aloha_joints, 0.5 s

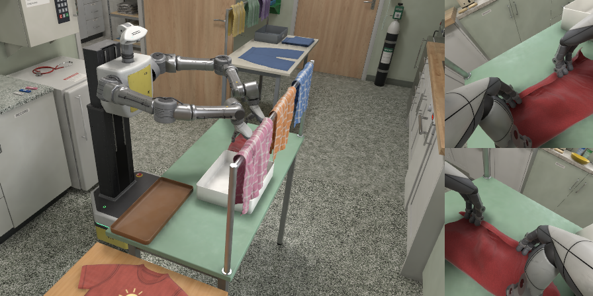R joints 86 35 -79 57 -89 65 -138, 740 -30 854, -33 17 -93, 94 6 -33, 68, tips 12 9 134, 25 93 135, 7 94 135, -11 94 131. L joints 81 46 -76 87 80 -67 61, 740 122 854, -33 -16 -93, -94 6 33, 68, tips 12 -9 134, 25 -93 135, 6 -93 135, -12 -94 131. Torso joints 593. Base. Camera 1291 -1656 1847, -32 80 -51, 92 39 4
[1.409, 0.805, -1.325, 1.518, 1.400, -1.168, 1.064, 0.65, 0.012, -0.009, 0.134, 0.025, -0.093, 0.135, 0.006, -0.093, 0.135, -0.012, -0.094, 0.131, 1.507, 0.606, -1.382, 1.001, -1.554, 1.137, -2.411, 0.66, 0.012, 0.009, 0.134, 0.025, 0.093, 0.135, 0.007, 0.094, 0.135, -0.011, 0.094, 0.131, 0.593, 0.000, 0.000, 0.000]

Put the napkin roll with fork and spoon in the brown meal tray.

[1.378, 0.886, -1.345, 1.731, 1.177, -1.107, 1.276, 0.67, 0.012, -0.008, 0.134, 0.025, -0.094, 0.135, 0.006, -0.094, 0.135, -0.011, -0.094, 0.131, 1.540, 0.693, -1.426, 1.247, -1.716, 1.041, -2.169, 0.67, 0.012, 0.009, 0.134, 0.025, 0.094, 0.135, 0.007, 0.093, 0.135, -0.011, 0.095, 0.131, 0.594, 0.000, 0.000, 0.000]
